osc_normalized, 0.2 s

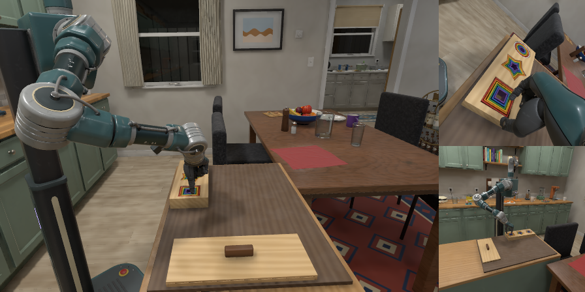R 244 -371 86, 0 -1 -100, 66 75 0, 22, tips 15 20 124, 15 72 126, 6 43 69, -10 41 60, -22 40 54. Base. Camera -205 -971 492, 65 68 -34, 72 -70 -2

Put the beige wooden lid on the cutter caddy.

[-0.077, -0.279, 0.016, 0.000, 0.000, 0.000, 0.58, 0.000, 0.000, 0.000, 0.000, 0.000, 0.000, 0.000, -0.003, 0.017, 0.001, 0.005, 0.004, -0.006, 0.006, 0.000, 0.000, 0.000, 0.000]
